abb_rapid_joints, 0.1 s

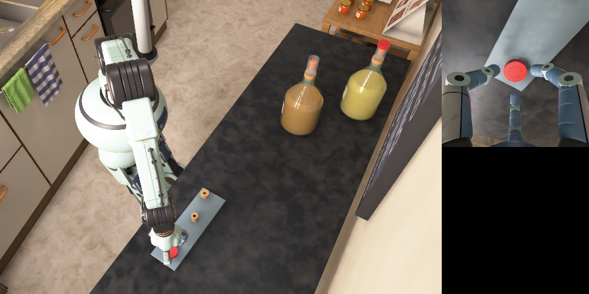R joints 44 53 99 8 24 -48, 354 -359 789, 0 0 -100, 100 -5 0, 55, tips 0 -36 146, 31 17 146, -31 17 146. Torso joints 317. Base. Camera 705 -703 1945, -27 54 -80, 90 44 0
MoveAbsJ [44.1,53.4,99.2,7.6,24.3,-48.0], vmax, fine, tool0;
g_MoveTo 54.6;
Set_thumb [0.0,-35.5,146.4];
Set_index [30.6,17.3,146.1];
Set_middle [-30.7,17.2,146.1];
Set_torso [317.1];
Set_base [0.0,0.0,0.0];

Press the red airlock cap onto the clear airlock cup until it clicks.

MoveAbsJ [44.0,53.5,99.4,7.6,23.8,-47.9], vmax, fine, tool0;
g_MoveTo 55.1;
Set_thumb [0.0,-35.7,146.5];
Set_index [30.9,17.4,146.2];
Set_middle [-31.0,17.3,146.1];
